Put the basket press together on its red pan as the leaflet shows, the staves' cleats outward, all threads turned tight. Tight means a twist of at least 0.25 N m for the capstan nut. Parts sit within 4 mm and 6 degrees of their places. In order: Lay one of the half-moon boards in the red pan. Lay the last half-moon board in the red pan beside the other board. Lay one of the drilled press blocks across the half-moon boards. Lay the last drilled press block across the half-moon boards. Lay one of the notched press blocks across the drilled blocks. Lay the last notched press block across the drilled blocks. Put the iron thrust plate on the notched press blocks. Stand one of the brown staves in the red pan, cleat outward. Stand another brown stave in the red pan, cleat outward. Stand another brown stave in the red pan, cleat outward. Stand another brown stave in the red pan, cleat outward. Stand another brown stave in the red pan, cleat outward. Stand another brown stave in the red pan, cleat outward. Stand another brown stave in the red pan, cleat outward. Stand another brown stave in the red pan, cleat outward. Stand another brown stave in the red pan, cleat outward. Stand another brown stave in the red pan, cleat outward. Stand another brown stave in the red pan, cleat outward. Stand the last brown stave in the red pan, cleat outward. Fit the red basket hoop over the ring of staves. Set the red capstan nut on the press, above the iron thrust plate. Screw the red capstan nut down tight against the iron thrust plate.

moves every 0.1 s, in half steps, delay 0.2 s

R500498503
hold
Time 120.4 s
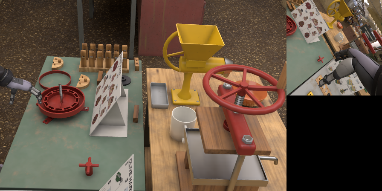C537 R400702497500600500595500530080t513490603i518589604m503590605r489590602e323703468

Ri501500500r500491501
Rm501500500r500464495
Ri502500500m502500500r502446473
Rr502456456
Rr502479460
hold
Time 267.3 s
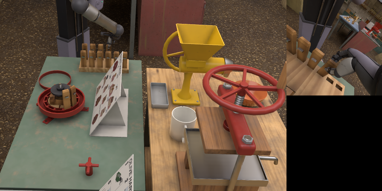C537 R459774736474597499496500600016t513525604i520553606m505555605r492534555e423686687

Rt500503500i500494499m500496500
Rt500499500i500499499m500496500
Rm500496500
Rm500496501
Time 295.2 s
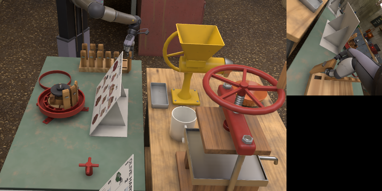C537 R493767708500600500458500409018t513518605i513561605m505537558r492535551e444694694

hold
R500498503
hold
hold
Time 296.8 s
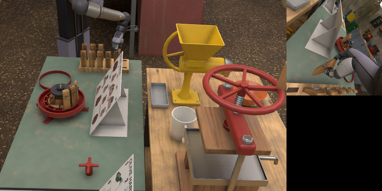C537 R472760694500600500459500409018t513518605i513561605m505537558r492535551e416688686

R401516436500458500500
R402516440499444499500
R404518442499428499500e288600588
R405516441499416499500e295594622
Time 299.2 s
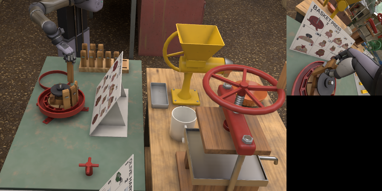C537 R415742632502600502587499451018t513518605i513561605m505537558r492535551e359705706

hold
hold
hold
R504500502
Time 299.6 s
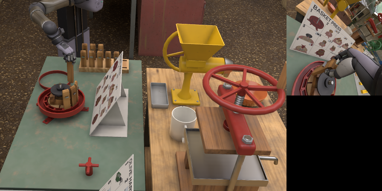C537 R415742632502600502587499451018t513518605i513561605m505537558r492535551e359705706

R504500502500498500500
hold
hold
hold
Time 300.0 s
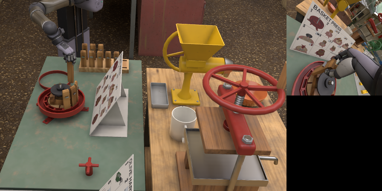C537 R416742632502600502587499451018t513518605i513561605m505537558r492535551e359705706

hold
hold
hold
hold
hold
R501498501
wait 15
R496532493506500497500
R492566485510500493500
R492588485
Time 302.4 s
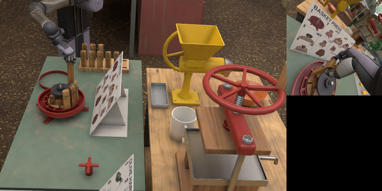C537 R415743632502600503588499452018t513518605i513561605m505537558r492535551e360705705

R495586491
R499560499
hold
R501512504500500500500
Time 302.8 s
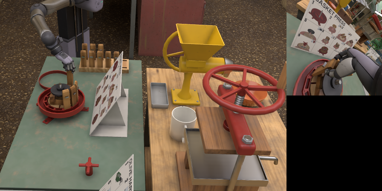C537 R414757630505600507588499452018t513518605i513561605m505537558r492535551e362706704

R501508501
R501508501
R501510501e504508496
R501514501e503510500
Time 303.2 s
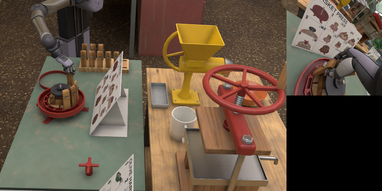C537 R414759630505600507588499452018t513518605i513561605m505537558r492535551e362706703

R501514501
R501510501
hold
hold
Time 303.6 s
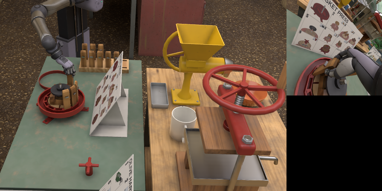C537 R414761630505600507588499452018t513518605i513561605m505537558r492535551e362708703

hold
R501478501
R501458501
R503440503
R503434506
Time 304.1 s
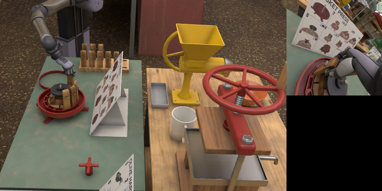C537 R414760630505600507588499452018t513518605i513561605m505537558r492535551e362707704

R505430512
R508434515
R508452515
R505474509
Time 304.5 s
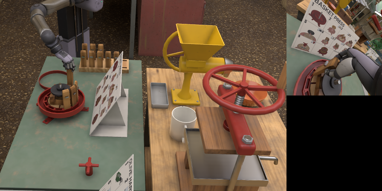C537 R415750631505600507588499452018t513518605i513561605m505537558r492535551e361706705

hold
hold
hold
hold
